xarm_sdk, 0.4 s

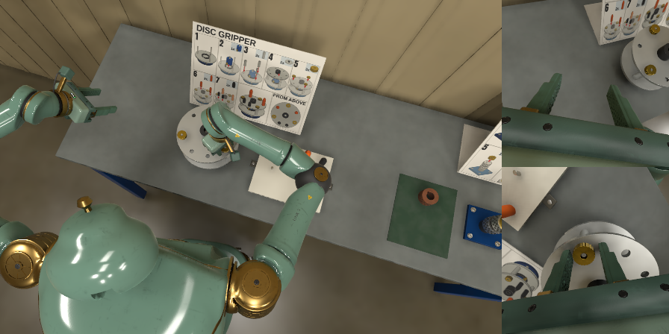R 450 -100 994, -1 -1 -100, -76 65 0, 38. L 505 251 1109, 50 -41 -76, -63 -78 0, 66. Base. Camera 106 -219 2007, 28 3 -96, 13 -99 1
right.set_servo_cartesian([450.5, -100.4, 993.5, 179.9, -0.6, -130.9])
right.set_gripper_position(296)
left.set_servo_cartesian([505.5, 251.2, 1108.6, -179.6, -40.3, -39.4])
left.set_gripper_position(507)
base.move(0.0, 0.0, 0.0)

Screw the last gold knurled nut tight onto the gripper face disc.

right.set_servo_cartesian([451.1, -101.0, 993.1, 179.6, -0.2, -81.1])
left.set_servo_cartesian([505.5, 251.4, 1108.7, -179.6, -40.3, -39.3])
base.move(0.0, 0.1, 0.0)
